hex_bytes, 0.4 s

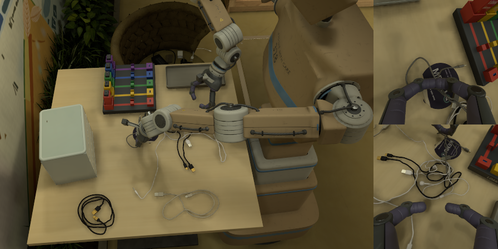R 50 1046 826, -45 84 -31, -56 0 83, 31, tips 0 -24 130, 0 23 131. L -163 1095 722, -31 85 43, 22 -37 90, 0, tips 0 5 130, 0 -5 130. Base. Camera 1124, 1 82 57, 100 -1 0

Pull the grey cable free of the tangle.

800800800800800800C218008008008008008007B37B887F800800800FFA800800800800800800800800800
